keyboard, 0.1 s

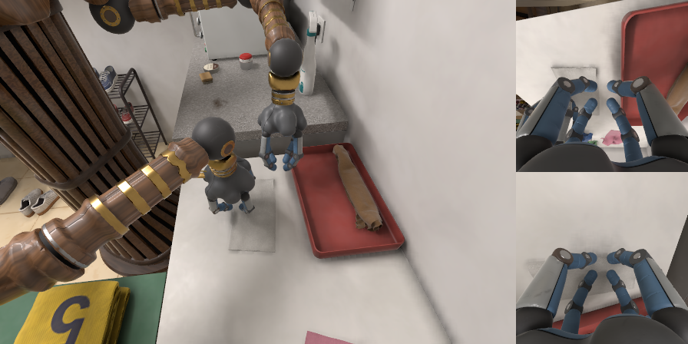R -93 562 410, 2 98 21, 73 -15 67, 34, tips 0 -27 179, 26 0 179, 0 26 179, -27 0 179. L 40 506 503, -4 97 -24, 73 19 66, 34, tips 0 27 179, 26 0 179, 0 -27 179, -26 0 179. Base. Camera 1419, -4 74 68, 100 5 0

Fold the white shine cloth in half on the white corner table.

R> f3 x1 L> x1
